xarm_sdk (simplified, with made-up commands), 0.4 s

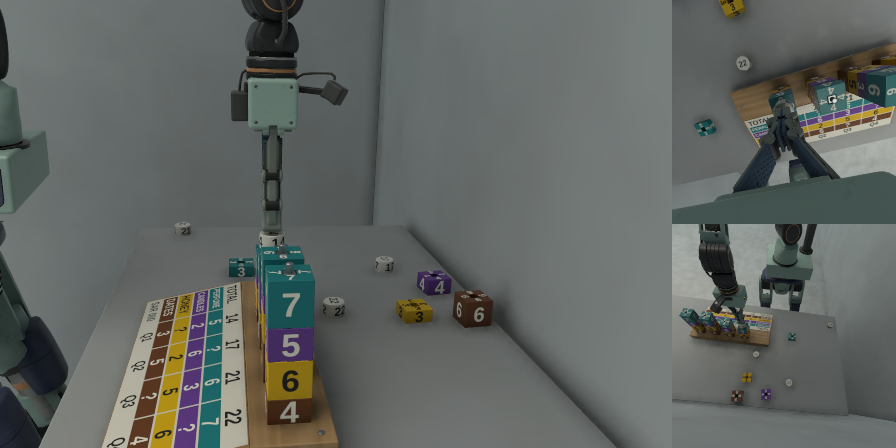R 435 -206 979, 1 0 -100, -11 -99 0, 0. Base. Camera 308 -993 1197, 25 93 -27, 97 -25 4
arm.set_servo_cartesian([434.7, -206.0, 979.2, -179.8, -0.5, -6.3])
arm.set_gripper_position(0)
base.move(0.0, 0.0, 0.0)

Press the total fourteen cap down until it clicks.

arm.set_servo_cartesian([434.8, -205.7, 959.8, -179.7, -0.4, -6.2])
arm.set_gripper_position(1)
base.move(0.0, -0.1, 0.0)
